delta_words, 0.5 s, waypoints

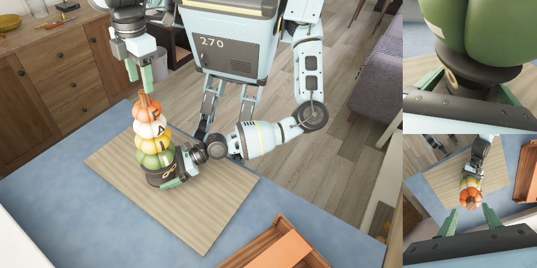R -147 361 517, 0 100 -2, 67 -2 -74, 55. L -138 730 514, -89 42 -19, -21 1 98, 110. Base. Camera 759, -1 73 69, 100 1 0

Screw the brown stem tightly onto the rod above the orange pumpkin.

R left 45 up 17 away 56 tipaway 0 L right 65 up 19 away 14 tipaway 0 B500500500
